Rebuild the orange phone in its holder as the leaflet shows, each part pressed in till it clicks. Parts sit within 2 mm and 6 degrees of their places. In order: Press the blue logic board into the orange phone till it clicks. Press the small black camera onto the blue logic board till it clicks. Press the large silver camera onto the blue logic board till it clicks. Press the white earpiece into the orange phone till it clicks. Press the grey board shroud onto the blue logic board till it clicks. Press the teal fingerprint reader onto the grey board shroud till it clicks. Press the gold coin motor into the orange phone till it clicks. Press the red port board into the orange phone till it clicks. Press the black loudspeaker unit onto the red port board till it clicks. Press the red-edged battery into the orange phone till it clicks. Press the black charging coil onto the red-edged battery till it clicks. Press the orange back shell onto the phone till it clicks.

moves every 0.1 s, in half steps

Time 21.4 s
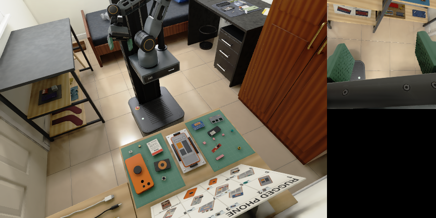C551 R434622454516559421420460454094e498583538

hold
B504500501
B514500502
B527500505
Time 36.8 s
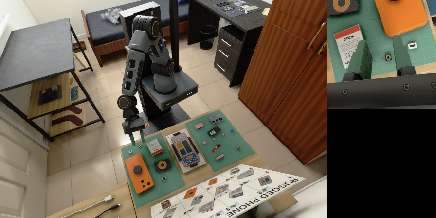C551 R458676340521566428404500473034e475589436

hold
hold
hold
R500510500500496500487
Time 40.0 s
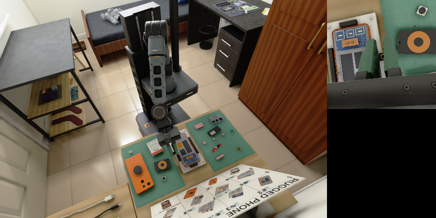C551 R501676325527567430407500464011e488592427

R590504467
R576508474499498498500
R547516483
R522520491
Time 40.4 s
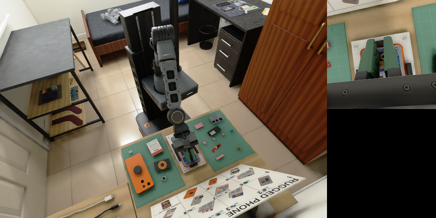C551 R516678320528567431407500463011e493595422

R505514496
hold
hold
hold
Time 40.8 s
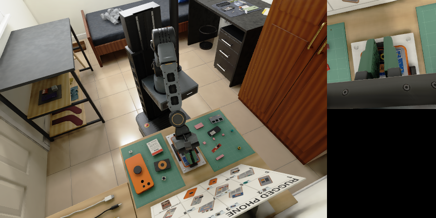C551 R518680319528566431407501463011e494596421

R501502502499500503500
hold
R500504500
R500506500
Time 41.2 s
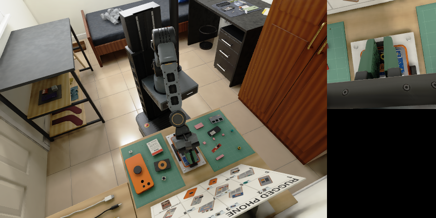C551 R518681319527566430407499463011e494596420

R500508500
R500508500
R502510499
R501514497
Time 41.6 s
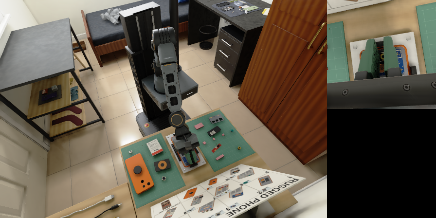C551 R518681319527566430407499463011e494596420

hold
hold
R500506500
R500502500
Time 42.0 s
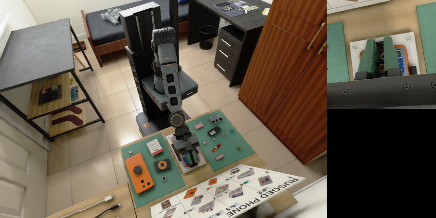C551 R518681319527566430407499463011e494596420

R500498500
R500494500
hold
hold
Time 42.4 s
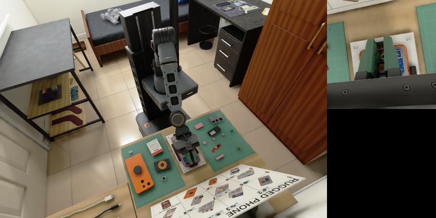C551 R518681319527566430407499463011e494596420

hold
R500502500
R500506500500500500510
R500506500500500500506
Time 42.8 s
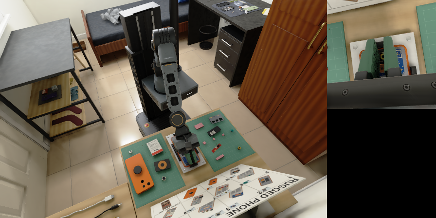C551 R518681319527566430407499463011e494596420

hold
hold
hold
hold
R496482499497502499500
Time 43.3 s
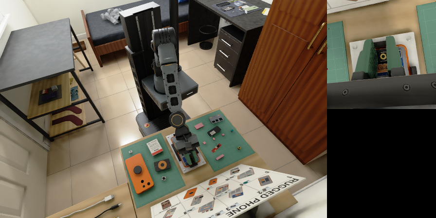C551 R518681319527566430407499463017e494596420

R488464495496506499517
R470464484494516502500
R452476473495526504500
R442488468497532505500
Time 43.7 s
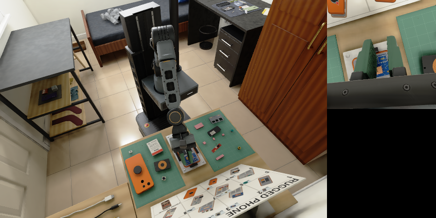C551 R510675315517564425403497476024e493595422

R440494469499534504500
R442498468501534504500
R444498467503534503500
R448496468507530502500
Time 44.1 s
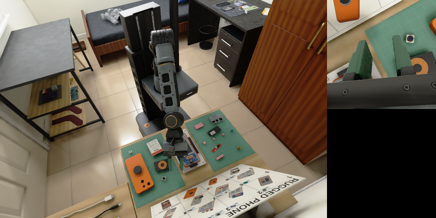C551 R498674309497565424400495500034e492597419

R451498471510526499500
R449502472511522494500
R449504472512518490500
R459512477508512491500
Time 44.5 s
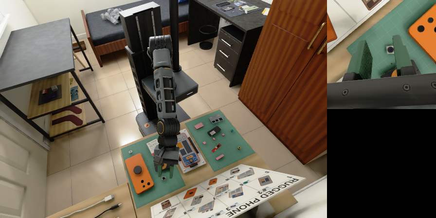C551 R489675303489571430401498513034e490601414

R475518487505508496500
R488516495502504499500
hold
R500500500
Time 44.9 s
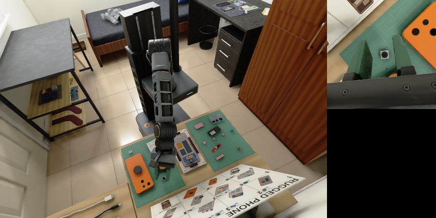C551 R485677302488573432401500517034e489603411

hold
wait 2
R498510501496502501490
R500520500492504502500
R500526500492506502500
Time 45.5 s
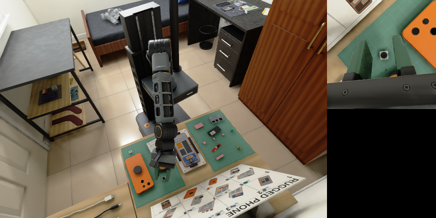C551 R485680302487571431402499518034e489603411

R502524499
R500524500497502499500
R500520500
hold
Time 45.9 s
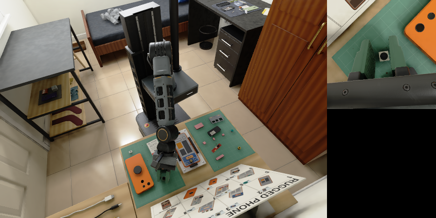C551 R486684302485569429402500520024e490605409

hold
R500500500
R500500500500500500476
hold
hold
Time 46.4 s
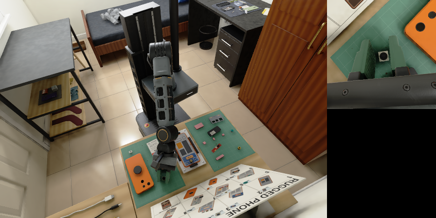C551 R486685302486569429402500520024e490605409

hold
hold
hold
hold
hold
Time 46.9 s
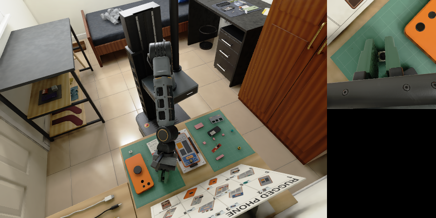C551 R486685302486569429402500520014e490605409

R503478501500502500500
R508458504500508500500
R521454512501520502500
R534468521501532502500
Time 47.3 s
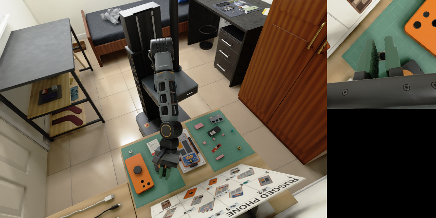C551 R488678303478569431404499529014e491602412

R541482525498538501500
R542492527498540501500
R539500525500540500500
R537502524500540500500
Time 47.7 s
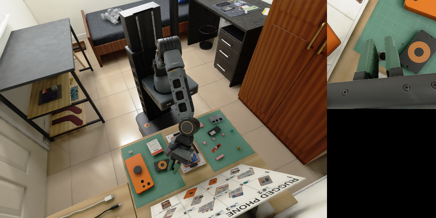C551 R497676309460569439417500555014e499602413

R534500523500538500500
R535500525501538502500
R537500524501538502500
R539500523500540500500
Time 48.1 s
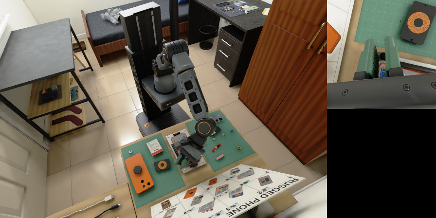C551 R505676314444568453435500576014e506606411

R541500525500540500500
R545500530500538500500
R552504532500534500500
R553510534500530500500
